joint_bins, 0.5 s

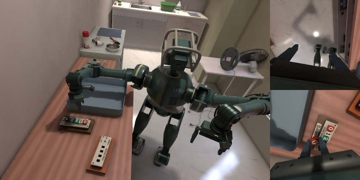R joints 86 69 -63 92 89 -114 -122, 436 -431 932, -1 0 -100, 59 81 -1, 26. L joints 146 48 -123 96 -54 99 -140, 419 270 1045, 0 0 -100, 0 -100 0, 110. Torso joints 243. Base. Camera 932 85 1630, -74 -27 -62, -42 90 12

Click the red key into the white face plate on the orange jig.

163 54 77 85 136 149 61 38 128 127 128 127 129 128 128 255 127 128 128 128
